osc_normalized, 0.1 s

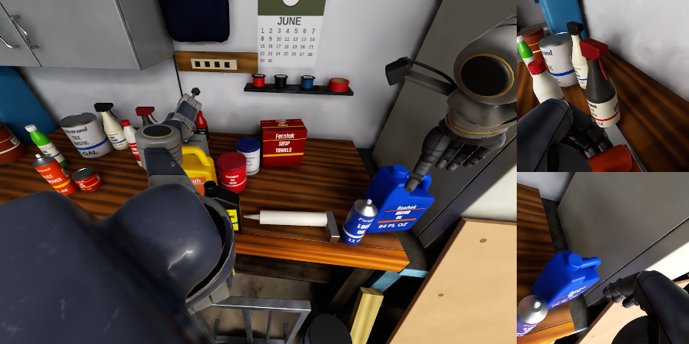R 502 97 1329, 0 0 -100, 100 0 0, 96, tips 15 -12 123, 21 106 124, 4 106 125, -13 107 122, -28 104 102. L 314 927 1130, 29 37 -88, 61 -78 -12, 19, tips 14 -26 124, 21 -61 125, 4 -60 125, -13 -58 122, -28 -58 109. Camera 86 71 1566, 47 60 -65, 79 -62 0

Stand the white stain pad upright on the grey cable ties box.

[0.000, 0.000, 0.000, 0.000, 0.000, 0.000, -1.00, 0.000, 0.000, 0.000, 0.000, 0.000, 0.000, 0.000, 0.000, 0.000, 0.000, 0.000, 0.000, 0.000, 0.000, 0.000, 0.001, -0.001, -0.018, 0.000, 0.000, 0.000, 0.91, 0.000, 0.000, 0.000, 0.000, 0.000, 0.000, 0.000, 0.000, 0.000, 0.000, 0.000, 0.000, 0.000, 0.000, 0.000]
